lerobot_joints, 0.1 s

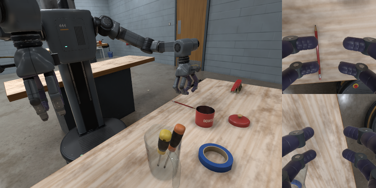R joints 95 48 -95 82 -87 89 38, 662 -210 266, 1 0 -100, -100 7 -1, 48, tips 22 -33 176, 22 33 176, -22 33 176, -22 -34 176. L joints 25 58 -21 84 -121 85 -80, 644 442 106, 17 0 -99, 7 -100 1, 35, tips 22 29 156, 22 -26 156, -22 -25 156, -22 25 156. Torso joints 529. Camera 1136 -190 454, -78 49 -40, 56 82 -8
{"right_j1.pos": 94.9, "right_j2.pos": 48.2, "right_j3.pos": -95.3, "right_j4.pos": 82.0, "right_j5.pos": -86.7, "right_j6.pos": 88.6, "right_j7.pos": 37.9, "right_grip.pos": 31, "right_thumb_x.pos": 22.1, "right_thumb_y.pos": -33.4, "right_thumb_z.pos": 176.0, "right_index_x.pos": 22.1, "right_index_y.pos": 33.4, "right_index_z.pos": 175.8, "right_middle_x.pos": -22.1, "right_middle_y.pos": 33.4, "right_middle_z.pos": 175.8, "right_ring_x.pos": -22.1, "right_ring_y.pos": -33.7, "right_ring_z.pos": 175.7, "left_j1.pos": 25.4, "left_j2.pos": 57.6, "left_j3.pos": -21.0, "left_j4.pos": 84.0, "left_j5.pos": -120.8, "left_j6.pos": 84.7, "left_j7.pos": -80.2, "left_grip.pos": 23, "left_thumb_x.pos": 22.1, "left_thumb_y.pos": 28.8, "left_thumb_z.pos": 156.2, "left_index_x.pos": 22.1, "left_index_y.pos": -25.5, "left_index_z.pos": 156.4, "left_middle_x.pos": -22.1, "left_middle_y.pos": -24.7, "left_middle_z.pos": 155.7, "left_ring_x.pos": -22.1, "left_ring_y.pos": 25.4, "left_ring_z.pos": 155.7, "t1.pos": 528.7}

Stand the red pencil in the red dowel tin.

{"right_j1.pos": 94.9, "right_j2.pos": 48.2, "right_j3.pos": -95.3, "right_j4.pos": 82.0, "right_j5.pos": -86.7, "right_j6.pos": 88.6, "right_j7.pos": 37.9, "right_grip.pos": 31, "right_thumb_x.pos": 22.1, "right_thumb_y.pos": -33.4, "right_thumb_z.pos": 176.1, "right_index_x.pos": 22.1, "right_index_y.pos": 33.3, "right_index_z.pos": 176.4, "right_middle_x.pos": -22.1, "right_middle_y.pos": 33.3, "right_middle_z.pos": 176.4, "right_ring_x.pos": -22.1, "right_ring_y.pos": -33.4, "right_ring_z.pos": 176.4, "left_j1.pos": 29.5, "left_j2.pos": 53.8, "left_j3.pos": -24.8, "left_j4.pos": 73.5, "left_j5.pos": -122.7, "left_j6.pos": 88.1, "left_j7.pos": -82.4, "left_grip.pos": 24, "left_thumb_x.pos": 22.1, "left_thumb_y.pos": 29.7, "left_thumb_z.pos": 157.5, "left_index_x.pos": 22.1, "left_index_y.pos": -23.9, "left_index_z.pos": 155.9, "left_middle_x.pos": -22.1, "left_middle_y.pos": -23.1, "left_middle_z.pos": 155.2, "left_ring_x.pos": -22.1, "left_ring_y.pos": 23.7, "left_ring_z.pos": 155.2, "t1.pos": 528.7}
